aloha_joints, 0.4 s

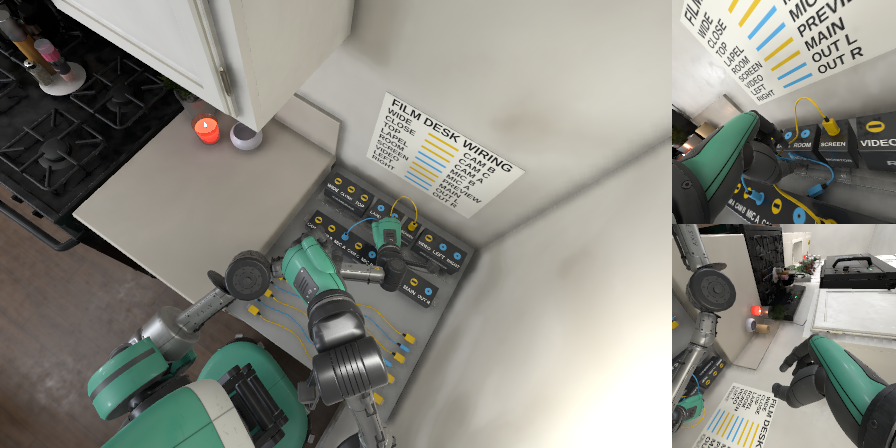R joints 129 -3 -35 61 81 -91 -53, 474 118 509, 70 25 -67, -32 95 1, 10, tips 15 29 125, 15 65 125, 6 44 74, -10 40 66, -21 39 60. L joints 118 5 -115 53 59 -84 100, 748 128 107, 28 21 -94, -61 -72 -34, 9, tips 15 -29 125, 16 -64 126, 6 -44 74, -10 -40 66, -22 -39 59. Torso joints 170. Base. Camera 355 17 1028, 29 22 -93, 77 -63 8
[2.065, 0.093, -2.004, 0.922, 1.029, -1.460, 1.753, 0.10, 0.015, -0.029, 0.125, 0.016, -0.064, 0.126, 0.006, -0.044, 0.074, -0.010, -0.040, 0.066, -0.022, -0.039, 0.059, 2.255, -0.046, -0.613, 1.069, 1.419, -1.582, -0.920, 0.10, 0.015, 0.029, 0.125, 0.015, 0.065, 0.125, 0.006, 0.044, 0.074, -0.010, 0.040, 0.066, -0.021, 0.039, 0.060, 0.170, 0.000, 0.000, 0.000]

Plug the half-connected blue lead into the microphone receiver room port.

[2.102, 0.261, -1.992, 1.160, 0.966, -1.287, 1.687, 0.10, 0.015, -0.029, 0.125, 0.015, -0.064, 0.126, 0.006, -0.044, 0.074, -0.010, -0.040, 0.066, -0.021, -0.039, 0.059, 2.256, -0.046, -0.613, 1.069, 1.419, -1.583, -0.920, 0.10, 0.015, 0.029, 0.125, 0.014, 0.064, 0.125, 0.006, 0.044, 0.073, -0.010, 0.040, 0.066, -0.021, 0.039, 0.060, 0.170, 0.000, 0.000, -0.001]
